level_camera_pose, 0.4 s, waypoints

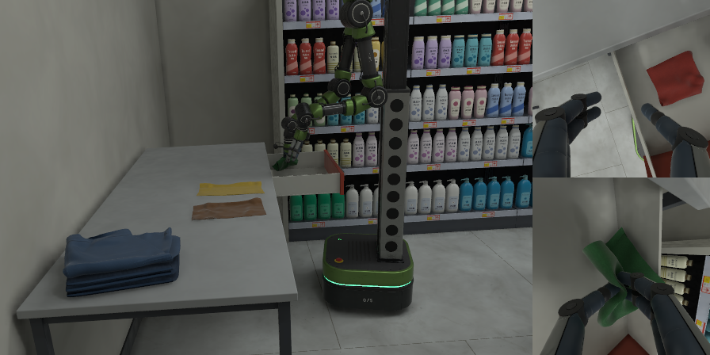R 89 697 2591, -8 75 66, -4 -66 75, 0, tips 0 -9 144, 12 3 146, -12 3 146. L 111 585 2209, -31 95 1, 35 11 93, 55, tips 0 37 146, 12 -35 147, -12 -36 147. Base. Camera 1452, -1 30 95, 100 4 0
R522674898492575566496434575000t500500500i500500500m500500500 L528646802469595501535511593055t500500500i500500500m500500500 B500500500

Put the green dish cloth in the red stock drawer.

R523681892492579561496438579001t500526485i500478488m500479488
